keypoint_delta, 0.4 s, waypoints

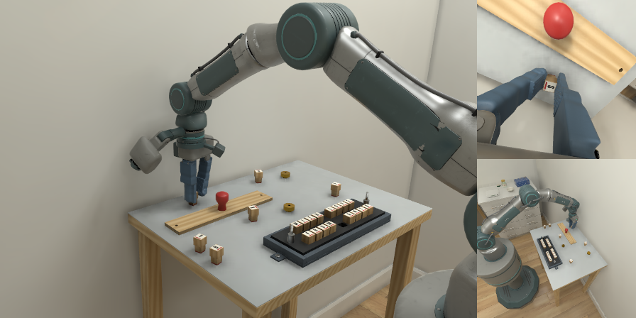R -106 467 1022, 0 100 0, -59 0 -81, 19. Camera 494, 1 34 94, 100 -2 0

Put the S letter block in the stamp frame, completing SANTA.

R499484500490501484512501514
